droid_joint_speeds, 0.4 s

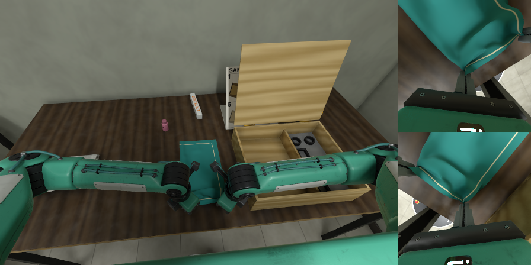R joints 56 44 -94 132 46 -82 44, 359 -128 44, 11 8 -99, 73 -69 2, 2. L joints 61 25 -97 120 58 -84 51, 359 19 36, -2 -6 -100, -72 -69 6, 2. Torso joints 700. Base. Head -6 49. Camera 133 -8 688, 66 -7 -75, -10 -100 0

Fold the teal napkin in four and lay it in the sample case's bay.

[0.27, 0.11, 0.14, 0.16, 0.10, 0.00, -0.34, 0.96, 0.28, 0.08, 0.25, -0.01, 0.49, 0.00, -0.59, 0.96, 0.000, 0.000, 0.000, 0.000, 0.00, 0.00]
